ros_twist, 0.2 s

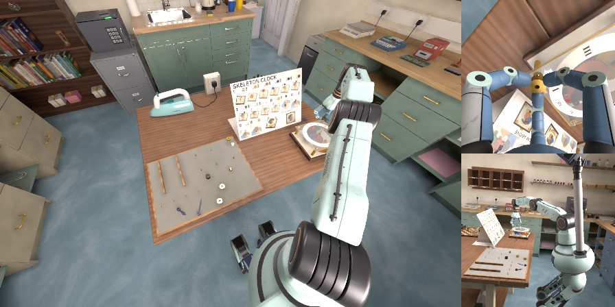R 418 -550 92, -1 -1 -100, -37 93 0, 19, tips 0 -19 132, 15 8 132, -15 8 132. Base. Head -24 55. Camera 41 181 679, 52 -23 -82, -41 -91 0

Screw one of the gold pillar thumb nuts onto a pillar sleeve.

twist: {linear: {x: -0.003, y: 0.000, z: -0.019}, angular: {x: 0.00, y: 0.00, z: 0.00}}
gripper: {position: 0.005}
thumb: {thumb_x: 0.000, thumb_y: 0.000, thumb_z: 0.000}
index: {index_x: 0.000, index_y: 0.000, index_z: 0.000}
middle: {middle_x: 0.000, middle_y: 0.000, middle_z: 0.000}
cmd_vel: {linear: {x: 0.000, y: 0.000}, angular: {z: 0.00}}
head: {pan: 0.00, tilt: 0.00}
